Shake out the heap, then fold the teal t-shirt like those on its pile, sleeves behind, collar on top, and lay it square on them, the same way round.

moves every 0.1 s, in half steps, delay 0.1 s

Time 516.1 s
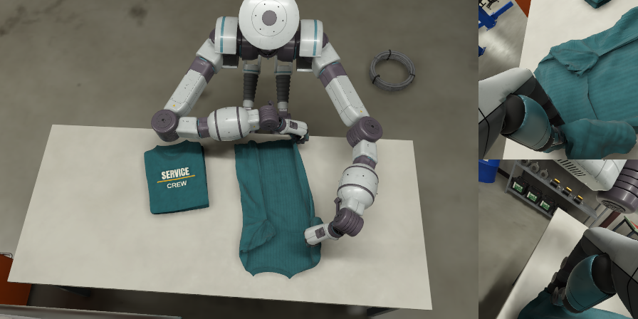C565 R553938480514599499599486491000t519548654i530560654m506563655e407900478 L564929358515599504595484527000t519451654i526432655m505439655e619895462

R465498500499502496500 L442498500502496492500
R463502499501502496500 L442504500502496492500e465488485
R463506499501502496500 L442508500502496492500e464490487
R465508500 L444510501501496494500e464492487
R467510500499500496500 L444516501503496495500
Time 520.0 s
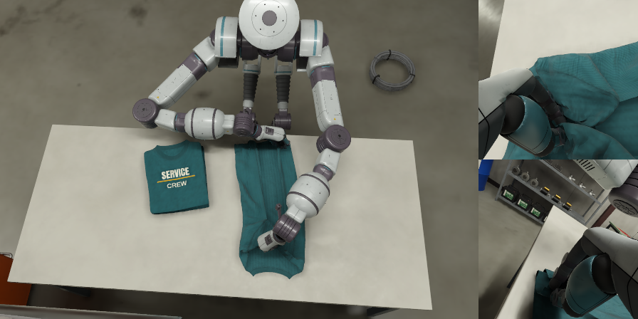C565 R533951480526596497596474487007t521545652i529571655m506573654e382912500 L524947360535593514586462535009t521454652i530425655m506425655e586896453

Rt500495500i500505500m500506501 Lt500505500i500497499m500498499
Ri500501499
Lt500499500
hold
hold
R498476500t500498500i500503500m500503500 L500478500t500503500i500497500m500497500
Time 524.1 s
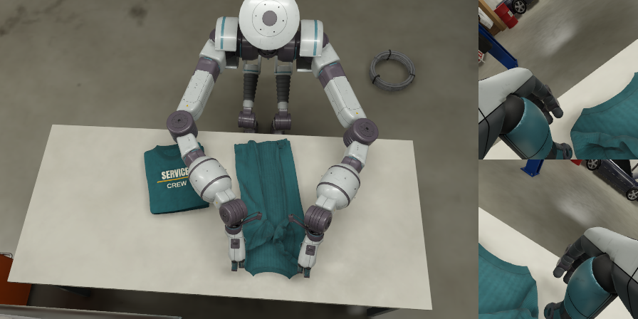C565 R487933342501600501494501400044t521526653i530590654m506591655e427886467 L551934337500600501515499599045t521474653i530409654m506409655e615895460

R500500500 L500500502498500500500
L500500500
hold
hold
hold
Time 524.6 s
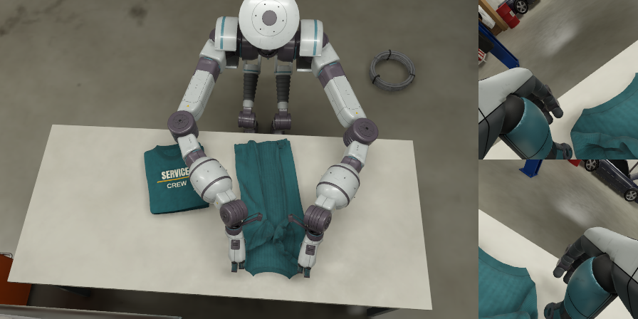C565 R487933342501600500494500400044t521526653i530590654m506591655e428887467 L551934337501600500515500599045t521474653i530409654m506409655e615895460

R502502499500508500500t500504500i500498500m500496500 L497502495502498500500t500497500i500503500m500504500
R505504497502516500500i500499500m500498499 L496504491502494500500i500501500m500501500
R509510496502524500500t501510498i500495499m500496499 L494510484502488500500t501490498i500505499m500503499
R510516494502530499500t500501500i500499500m500499500 L495516480502486499500t500498500i500501500m500501500
R512520495504532499500t500502500i500499500m500499500 L490520481504484499500t500498500i500501500m500502500
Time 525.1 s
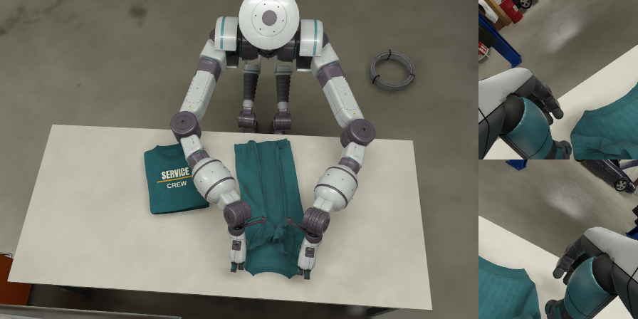C565 R488934341501600501482501402034t522532652i530587654m506587654e431887466 L550935335500600502509498600035t522468652i530413654m506412654e612895459

R508524494504534501500t500507499i500496500m500498500 L492522484502484499500t500493499i500505499m500503499
R507526496504534501500t500498500i500499500m499500500e546498489 L493526486502484499500t500502500i500501500m500501500
R507528498502532500500 L497528487502486500500i500500501
R507530498502526500500i500502501m500501500 L496532491502488500500m500499501
R505538497502520500500 L498536493502490499500
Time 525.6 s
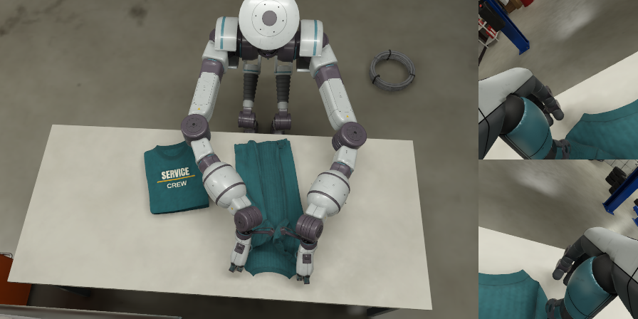C565 R490941340502600504454504411035t522531653i530586654m505587654e442887463 L548941331500600505496495600035t522469653i530414654m506414654e603896456

R505542497502512500500 L497542495t500501501
R502544499 L497544497500498500500e496514501
R500536498 L500536498
R502526500 L502524500
R502512500 L500512500
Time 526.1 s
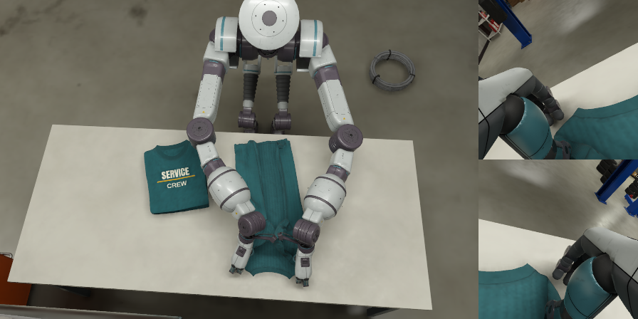C565 R491951340503600505448505415037t522529653i530587655m506587654e447892462 L548951330500600506492494600037t521471654i530413655m506413655e600899456

hold
hold
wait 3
R500502500 L502502500
R500504500 L500504500
R500506500 L500506500
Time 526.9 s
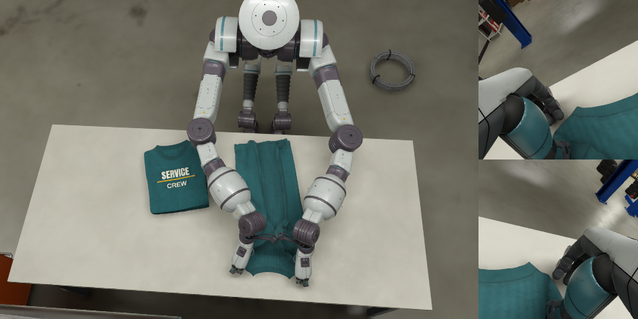C565 R491952340503600504448505415037t522529653i530587655m506587654e448893462 L548952330500600506492494600037t521471654i530413655m506413655e600900456

R500506500 L500506500
R500506500 L500506500
R500506500
R500506500
R500508500
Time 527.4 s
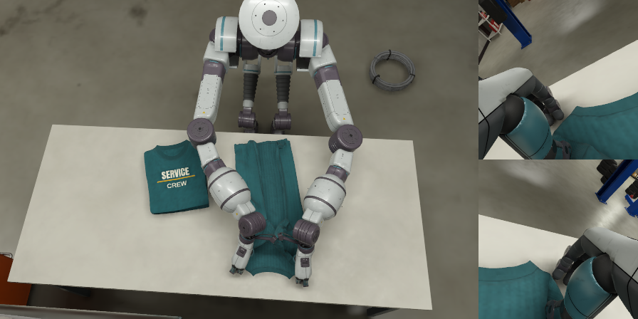C565 R491953340503600504448505415037t522530653i530587655m506587654e448894462 L548953330500600505492495600037t521471654i530414655m506413655e600901456

R500508500 Li500499500
Rt499499501 Lt500500499
hold
L500506500
hold
Li501500500
Ri500500499
hold
Rt500498500 Lt500499501
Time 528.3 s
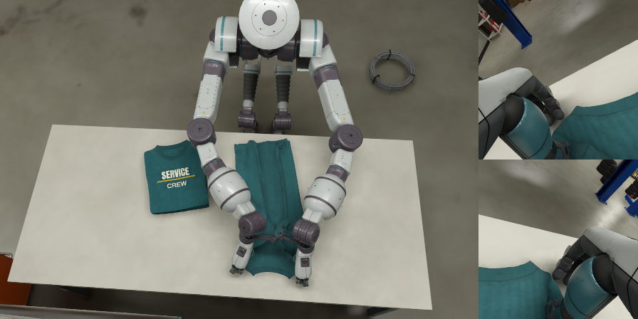C565 R491953340503600504448505415036t521530654i530587654m506587654e447894462 L548953330500600505492495600037t521471653i530413655m506413655e600901456

hold
Ri500500501
hold
Li499500500
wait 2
Rt500501500i500498500m500499500 Lt500497500i500502500m500502500
Rt500505500i500495500m500496500 L502506500t500494500i500505500m500505500
R501508502i500494500 L501506502m500505500
